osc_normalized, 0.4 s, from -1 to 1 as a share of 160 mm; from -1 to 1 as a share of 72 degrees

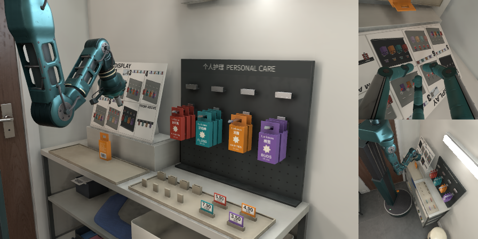R 290 354 264, 16 83 -53, -29 56 78, 24, tips 0 -21 152, 17 10 152, -18 10 153. Base. Camera 265 -838 427, 22 95 -21, 97 -23 0

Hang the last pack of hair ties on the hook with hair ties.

[-0.142, 0.128, -0.096, 0.118, 0.352, -0.290, 0.67, 0.000, 0.000, 0.000, 0.000, 0.000, 0.000, 0.000, 0.000, 0.000, 0.000, 0.000, 0.000]
